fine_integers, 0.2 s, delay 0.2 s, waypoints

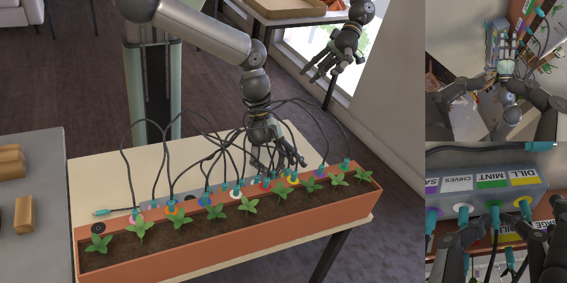R 644 141 86, 52 11 -85, -5 99 9, 6, tips 0 -14 144, 23 78 145, 0 10 146, -23 83 143. L 470 392 243, 44 -68 -59, 81 3 58, 24, tips 0 22 129, 23 -102 129, 0 -20 130, -23 -102 129. Base. Camera 1162 -278 711, -70 32 -64, 36 93 7
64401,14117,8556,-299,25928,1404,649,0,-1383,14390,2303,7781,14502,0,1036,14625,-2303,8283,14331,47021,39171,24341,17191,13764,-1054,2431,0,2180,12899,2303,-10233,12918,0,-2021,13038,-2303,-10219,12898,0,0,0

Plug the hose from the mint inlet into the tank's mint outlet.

64411,14131,8031,-363,26069,1222,0,0,1450,12763,2303,7849,14450,0,-3182,11529,-2303,8253,14347,47079,39177,24299,17215,13745,-1004,2443,0,2156,12891,2303,-10199,12945,0,-2014,13046,-2303,-10193,12915,-34,40,2
